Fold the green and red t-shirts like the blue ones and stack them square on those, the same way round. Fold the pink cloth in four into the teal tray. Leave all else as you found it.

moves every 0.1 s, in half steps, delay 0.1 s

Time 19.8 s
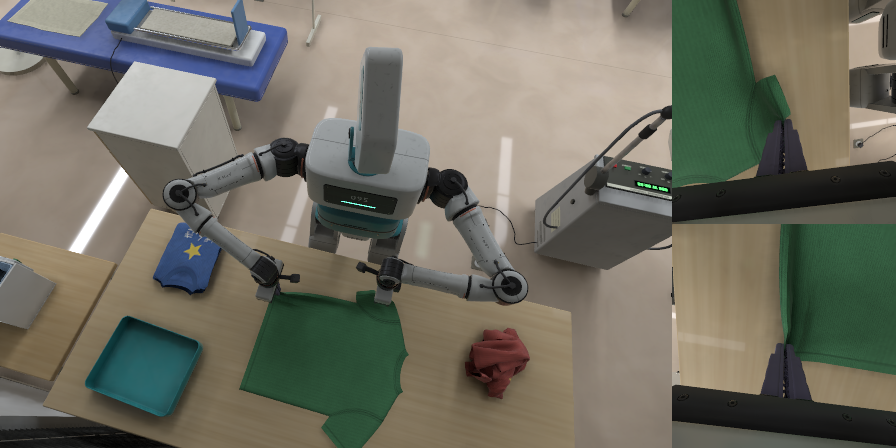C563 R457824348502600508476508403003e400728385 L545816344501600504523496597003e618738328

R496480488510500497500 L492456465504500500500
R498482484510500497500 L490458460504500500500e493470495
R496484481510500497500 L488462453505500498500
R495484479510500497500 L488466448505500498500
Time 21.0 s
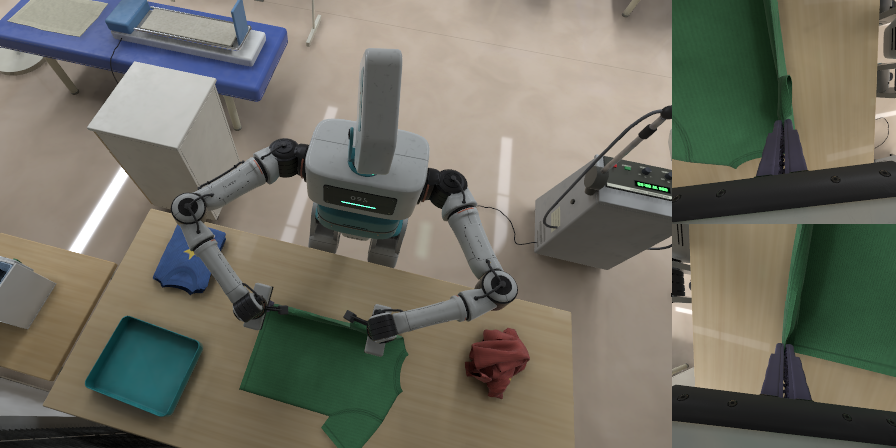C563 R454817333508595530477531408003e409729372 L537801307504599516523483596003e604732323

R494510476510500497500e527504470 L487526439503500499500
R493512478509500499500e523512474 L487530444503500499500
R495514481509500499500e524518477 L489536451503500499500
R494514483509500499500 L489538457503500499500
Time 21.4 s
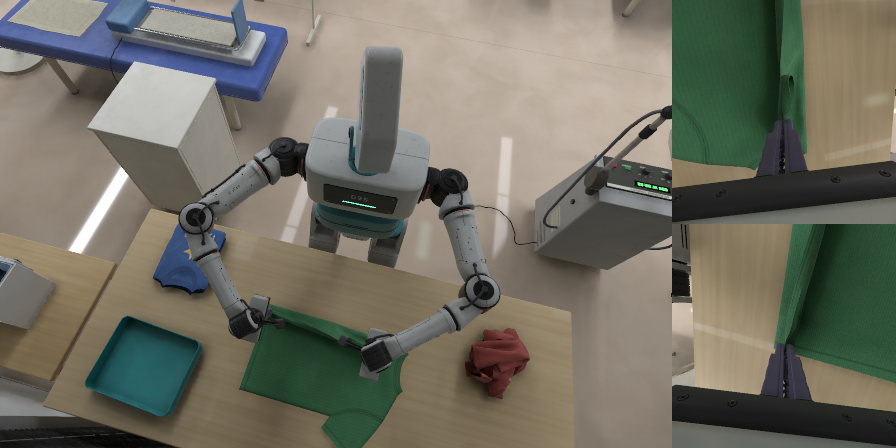C563 R452819328509592537478538410003e414731367 L534808295505598519523480595003e594734322

R495516485510500497500 L492542465503500499500
R496516488508500497500 L493540469503500499500
R497516490507500498500 L494540476503500499500
R498516493507500498500 L495540481503500499500
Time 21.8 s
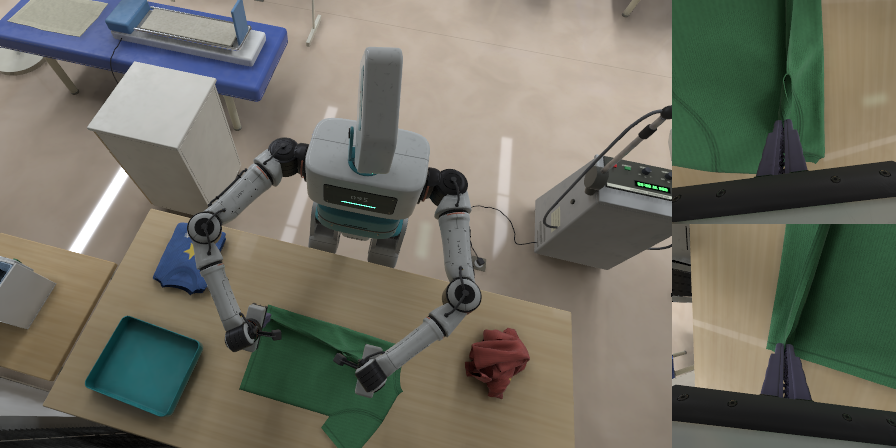C563 R451823325511589544479545413003e419736362 L532818288506597523523476595003e585740321

R500516496507498498500 L497540486503500499500
R500514496506498500500 L497536490
R501512498504500500500 L498532493502500501500
R500512500504500500500 L500528496502500501500
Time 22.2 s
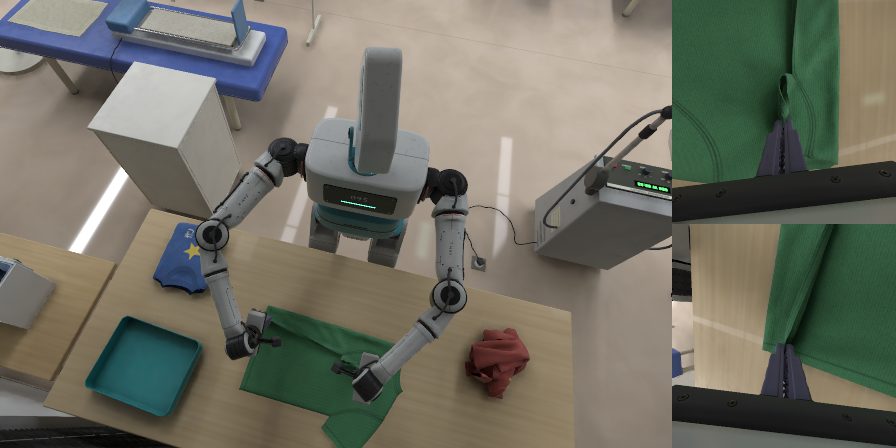C563 R452826325511587547479549415003e423739360 L531825286506597524523475594003e579744322

R500506500503500499500 L500516500
R500502500 L500504500
hold
L500500500
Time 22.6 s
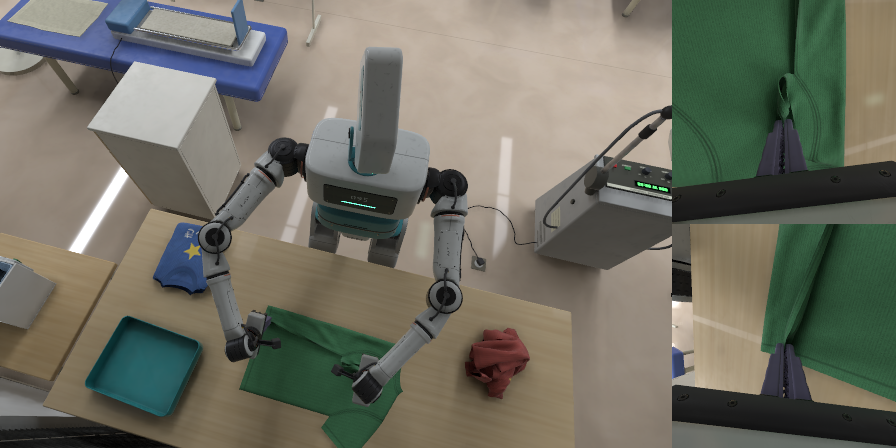C563 R451826325512587548480550416003e424740359 L531827286506597525523475594003e578745323

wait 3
L502490505503500499500
R500498500 L506480513
L509476516504500500500
R501498503 L510476519507500498500
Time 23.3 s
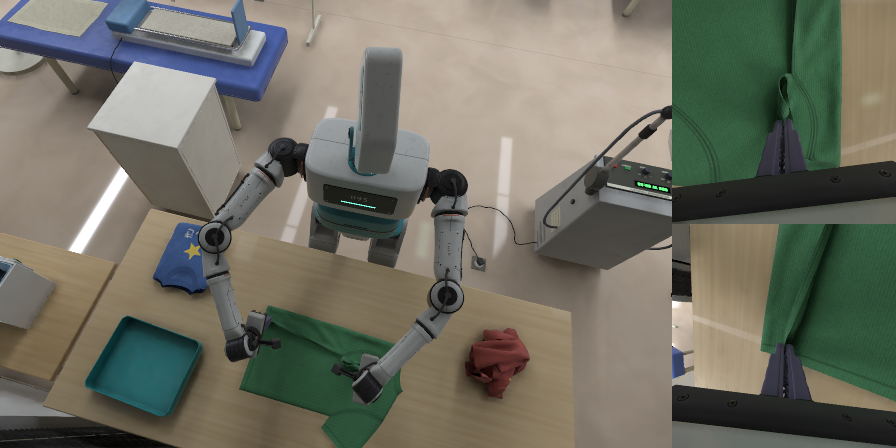C563 R451826325512587548480550416003e424740359 L532824287506596526523474594003e581744322

R501498503 L509484521510500497500
L508494518508500497500
R499502502 L509508514510500497500
L508520512510500497500
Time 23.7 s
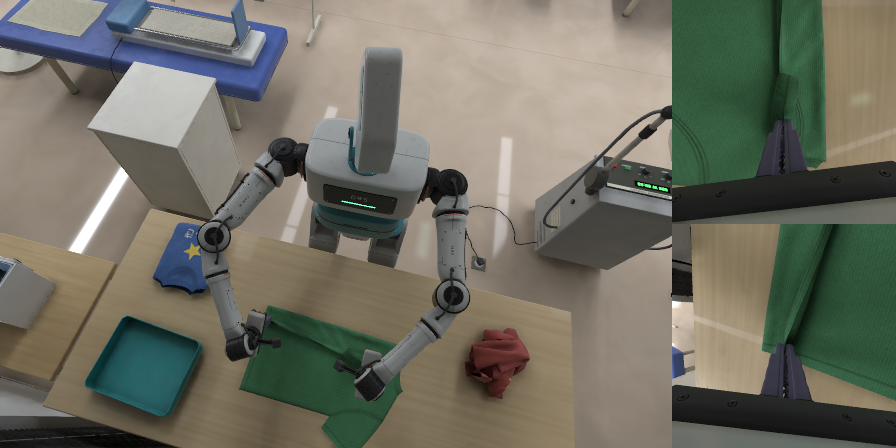C563 R452826325512587548480550416003e423739360 L534821291508595531522468592003e581744322

R501504503 L505524510509500499500
R502504501 L503522508
L503514503503500499500
hold
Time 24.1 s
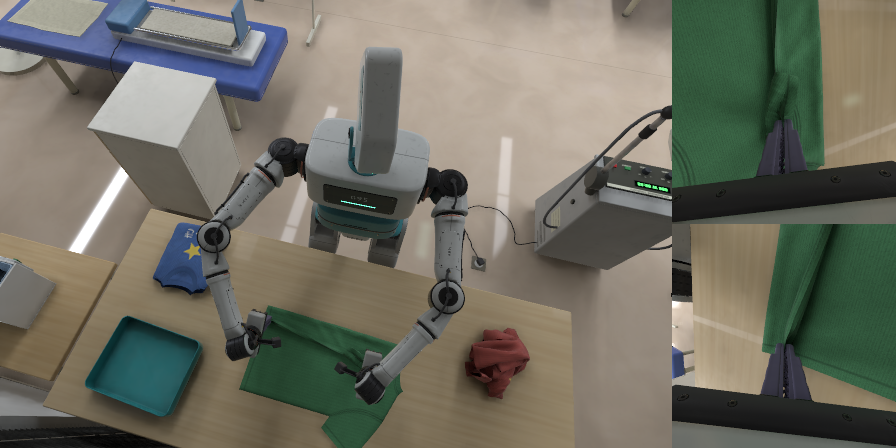C563 R452827326512587548480550416003e424740360 L535826293508593536522463590003e579747323

hold
hold
hold
hold
L500486504497500501500
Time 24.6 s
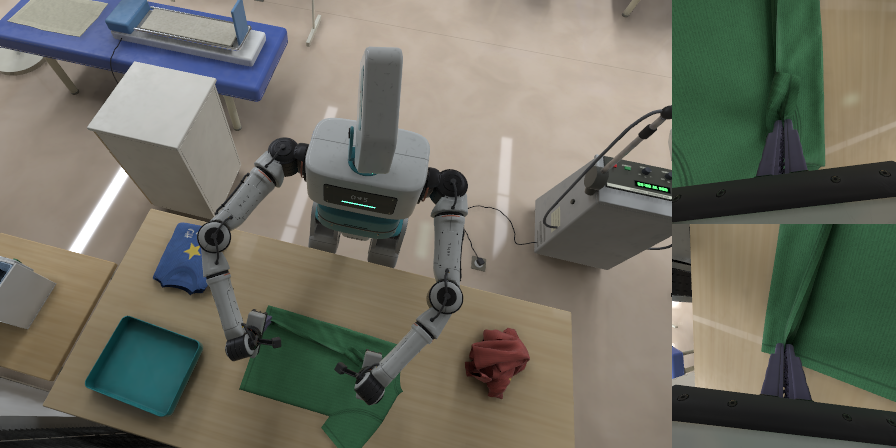C563 R452827326512587548480550416003e424740360 L535826293509593536522462590003e579747323

L500468511493500502500
L502452518490500503500
L505444526490500505500
L507446533488500504500
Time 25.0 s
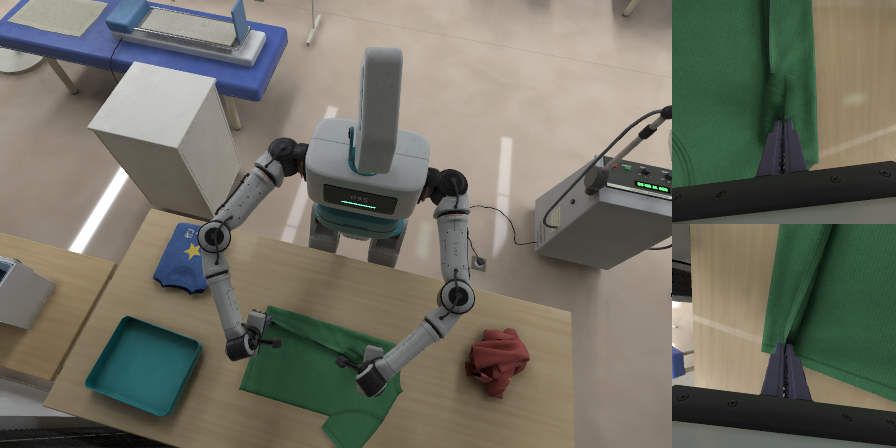C563 R452827326512587548480550416003e424740360 L536819296508595530522469592003e591741322

L505452536488500504500
L506462541490500503500
L508470546490500503500
L512476558490500503500
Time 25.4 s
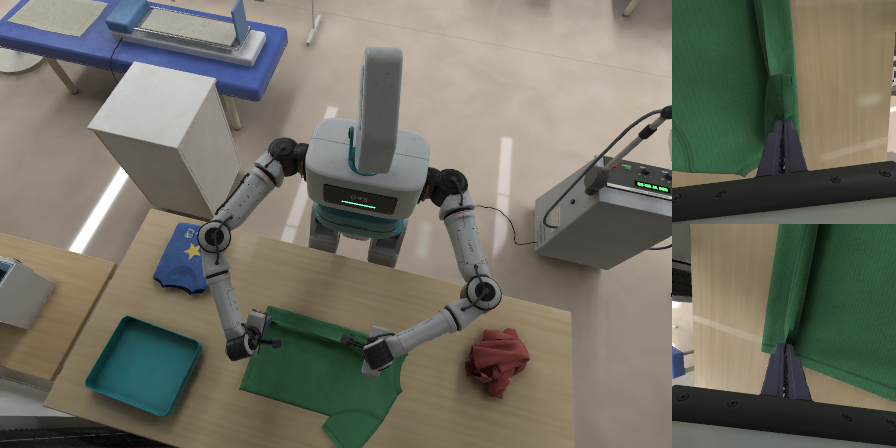C563 R452827326512587548480550416003e424740360 L537809304505598521523479595003e603735323

L515480568490500503500e547482512
L514484570490500503500e544480513
L514488563493500502500
L508492540496500500500
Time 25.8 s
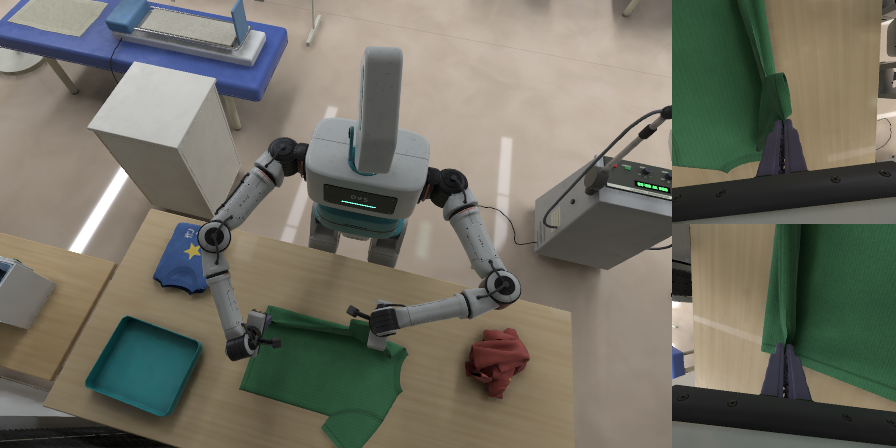C563 R452827326512587548480550416003e424740360 L540805318503599512523488597003e612732326

L503498514500500500500
L496508483507500498500
L489518457512500496500
L485524439514500497500
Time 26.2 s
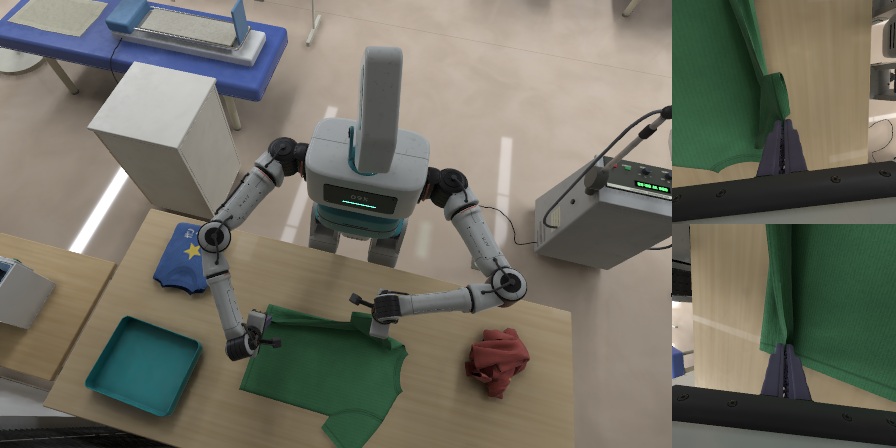C563 R452827326512587548480550416003e424740360 L540805319503599514523485596003e610733325

L483528432511500498500
L485530439511500498500
L487532446510500497500
L488536453510500497500
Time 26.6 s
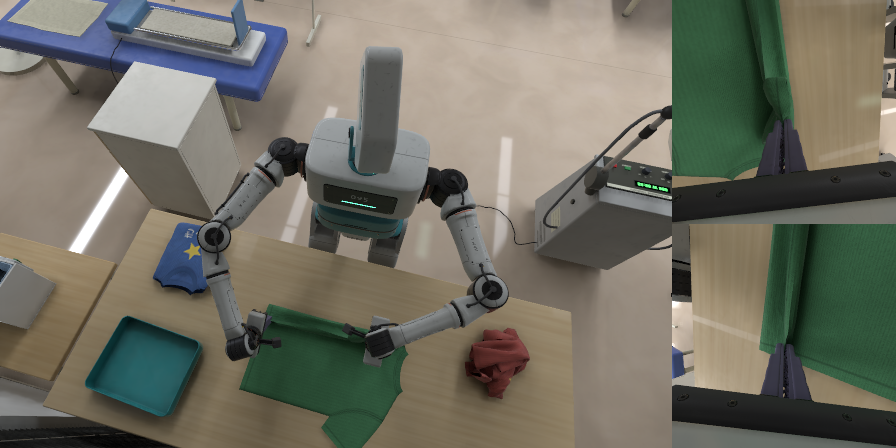C563 R452827326512587548480550416003e424740360 L537811305505597525522475594003e598738322

L491540458510502497500
L492548460510502495500
L491548462510500495500
L494542472507500498500
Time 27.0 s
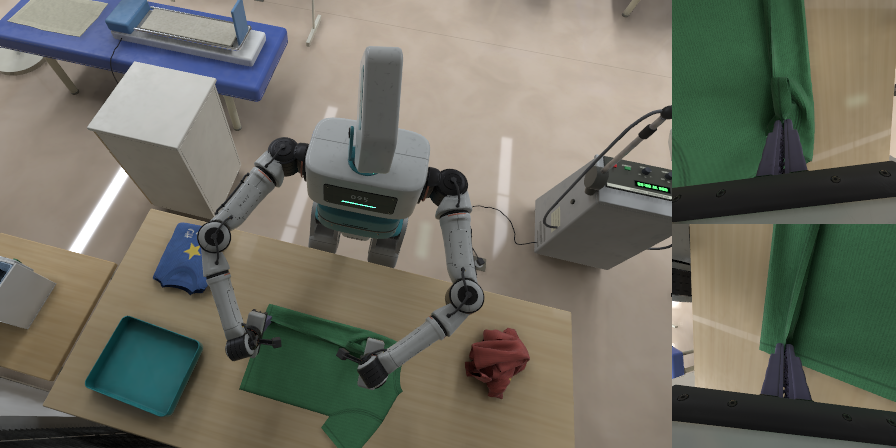C563 R452827326512587548480550416003e424740360 L535821296508594534522465591003e583744322

L497532480504500500500
L498516489
hold
hold
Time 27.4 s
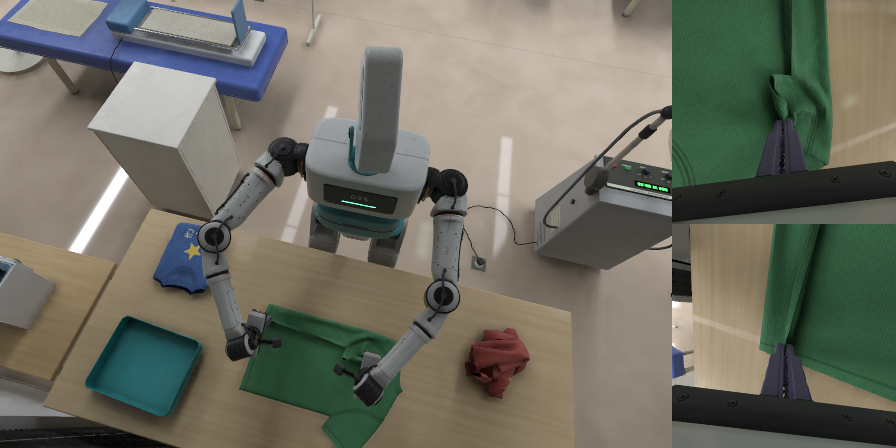C563 R452827325512587548480550416003e424740360 L534826293508593537522462590003e576746323

hold
hold
R498498499500500500510 L501500498498500499510
R499496497500500500515 L499500497496500500515
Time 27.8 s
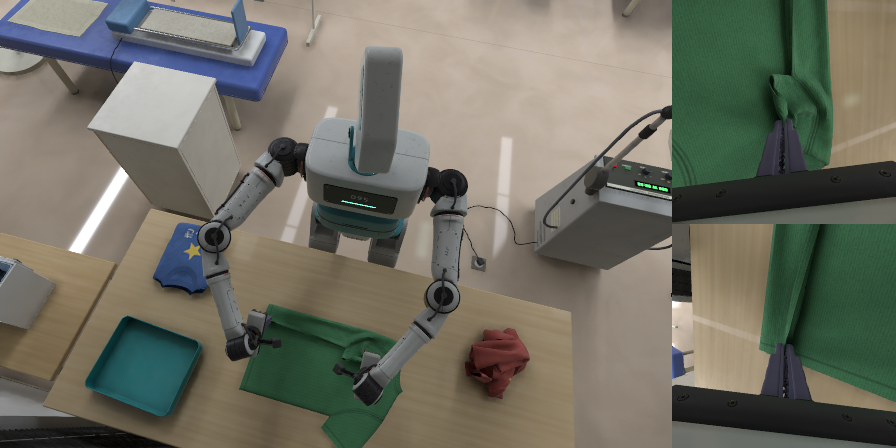C563 R452827325512587548480550416003e424740360 L534826293509593536522463590003e577746323

R498494493497500501500 L498498493493500502500
R498494489496500500521 L498498489491500501521
R496496483491500501500 L496500483490500503500
R495498479489500502503 L493500478488500504524
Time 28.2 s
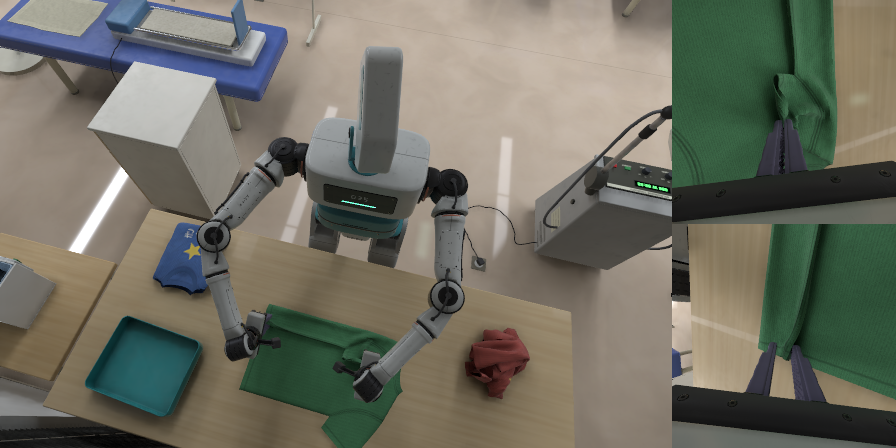C563 R451826323511589545479546414024e423739360 L533826290508595530522469592003e579745323

R493500474486500503500 L493500469485500505500
R493500469483500504503 L491500462483500504527
R491500467483500504500 L491502462483500504500
R491500467483500504500 L492500465483502504503
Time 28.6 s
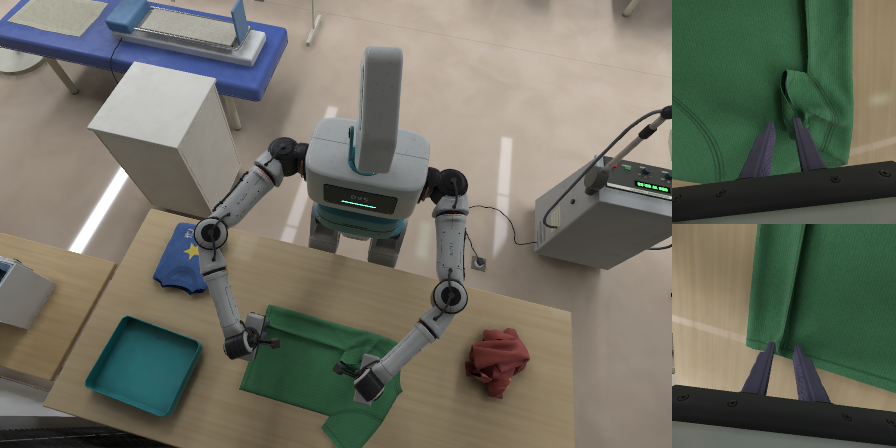C563 R449826317509593535478536409030e422737361 L531826283504598518523481595030e581744322

R493492469481492504500 L496494473481508505500
R492482471478484502503 L498482478480514507500
R490468470475482503500 L502466484480518507500
R490454470475482503500 L504452484480520507503
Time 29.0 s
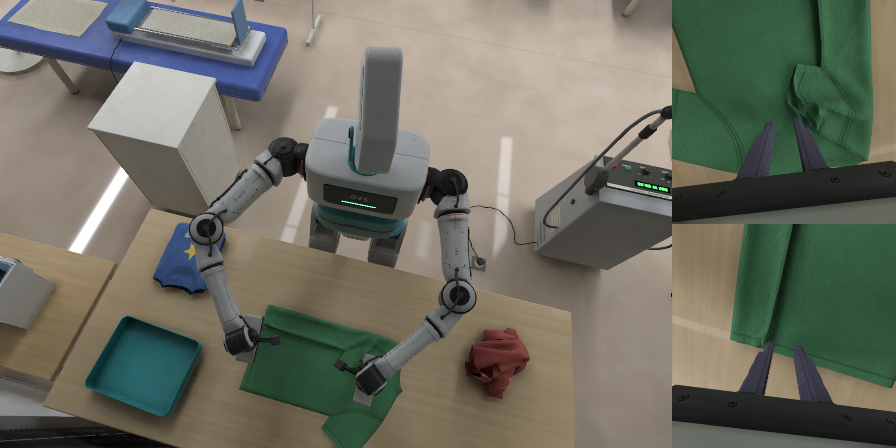C563 R447822310504598520486520403033e418732363 L531822278501600504533496594032e588740322

R489440472476480501500 L508438486480520507500
R489432474478480502500 L509430486482518508500
R491440479482484502500e484460520 L510438491486516508500
R495456485487490501503e487474517 L507454494490512505500
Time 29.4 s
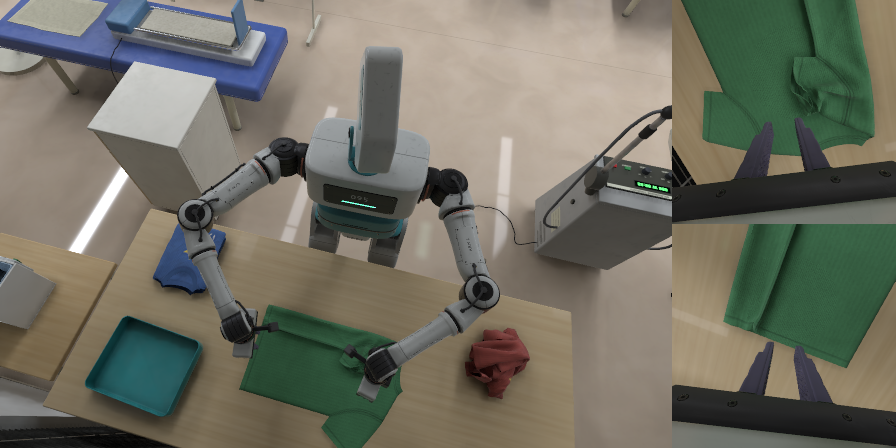C563 R445808304501600503500503400033e413724368 L533808275494599490545511588035e599733322

R497478492493494502500e491490512 L504476495
R498494499e500496500 L501492498
L500500500500500500500
hold
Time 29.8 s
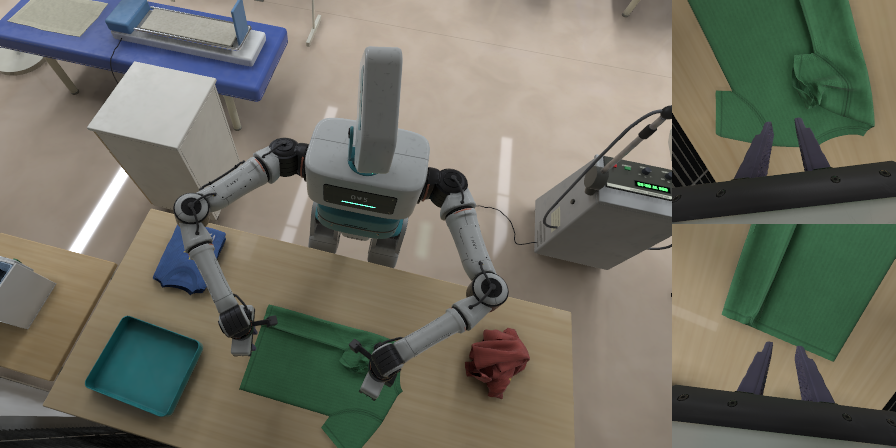C563 R445805304500600500503500400036e412722369 L533805274493599488547514587035e601732323

hold
hold
R499502497500496500500 L500504506499506497500
R498502495499490502497 L501506515498514493497
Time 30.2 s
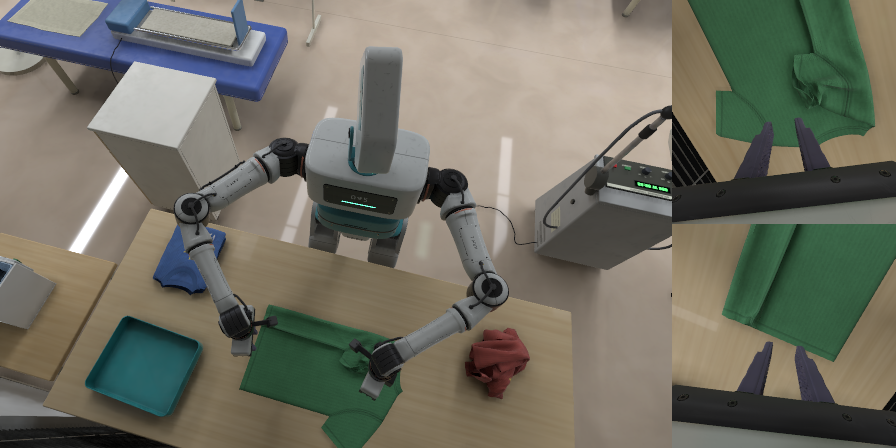C563 R445806303500600500504500400036e412722369 L533805275494599487549514586035e601732323

R498502493499484502500 L500508523495522490500
R497502490499480504500 L498510527494526487500
R497504490499478504500 L499512530494528487500
R497504490499476504500 L499514530495530485500
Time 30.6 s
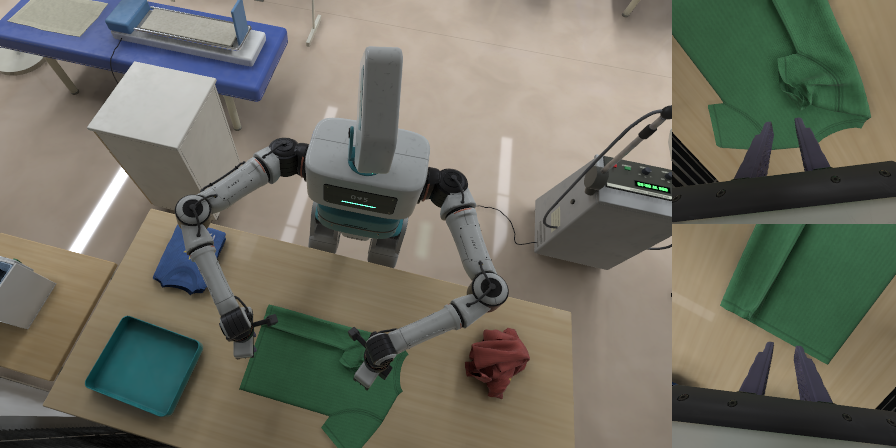C563 R444806301498600499518499402033e413723368 L533807280500599484565512575032e601731323

R496504488499476504500 L499514525495530485497
R496502488499476504500 L500514523493530484496
R498504489499476504500 L500516523492530486500e492488499
R498504489499478504500 L500516522494530487500e490492498
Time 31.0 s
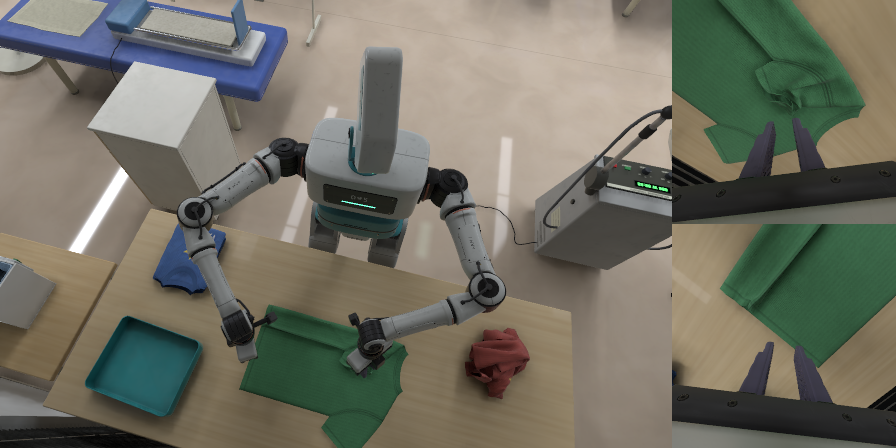C563 R444807299495600497536499407033e415723367 L533811286507597478582508557028e599730322

R498504489499478504500 L501516520495530485500
R496502488499476504497 L502518518494528487496
R499504487499476504500 L501518515494530489500
R499504487499476504500 L499518513492530493497
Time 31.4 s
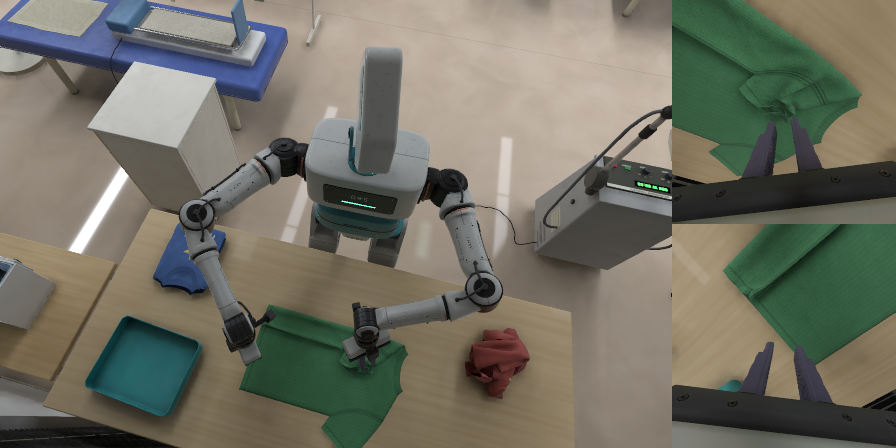C563 R443808296493600496552500414030e416724365 L533814290510595471593501537024e598730322

R499504487497474503500 L498522510489530496500
R499502487497474503500 L498526510490532498500
R499504487497474503500 L498528512490532498500
R499504487497472503500 L498528512489530500495
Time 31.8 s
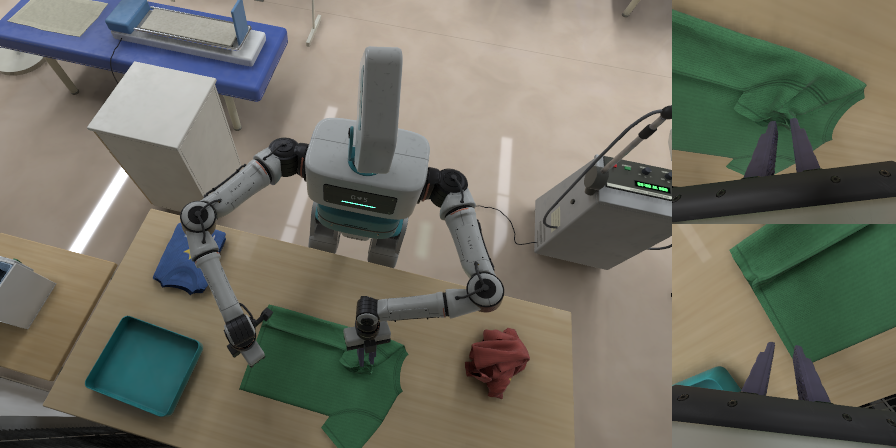C563 R443808293492599492568500426030e417725365 L533820292505592462599501514021e600731322

R499504487497472501500 L496528509489530500500
R499504487497474501500 L497526507489532500497
R499504485497474503500 L497522507489532500500
R499504485497474503500 L498516506490530498500
